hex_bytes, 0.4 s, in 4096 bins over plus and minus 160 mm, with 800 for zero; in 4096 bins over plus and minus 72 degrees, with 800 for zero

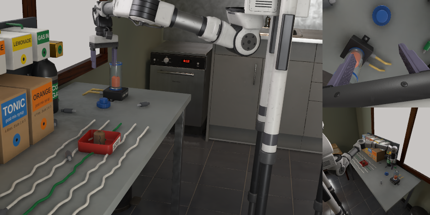R -224 377 1757, 1 100 0, -82 0 -57, 82. Base. Camera 547, 1 30 95, 100 -4 0

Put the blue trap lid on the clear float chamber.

87E8C899E8017FF63F413800800800
